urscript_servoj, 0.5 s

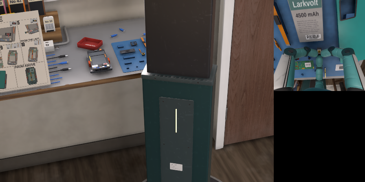R joints -17 -2 95 37 -78 110, 361 153 9, 0 0 -100, -10 -99 0, 9, tips 0 -13 136, 11 7 136, -10 6 135. Torso joints 821. Base. Camera -1395 -237 979, 80 24 -55, 26 -96 -5
servoj([-0.2935, -0.0356, 1.6592, 0.6505, -1.3609, 1.9131])
rq_move(239)
set_thumb([0.000, -0.013, 0.136])
set_index([0.011, 0.007, 0.136])
set_middle([-0.010, 0.006, 0.135])
set_torso([0.821])
set_base([0.000, 0.000, 0.0000])

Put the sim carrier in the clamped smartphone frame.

servoj([-0.3614, -0.0561, 1.7138, 0.6287, -1.3481, 1.9901])
rq_move(255)
set_thumb([0.000, -0.010, 0.134])
set_index([0.007, 0.005, 0.133])
set_middle([-0.008, 0.005, 0.134])
set_base([0.000, 0.000, 0.0004])
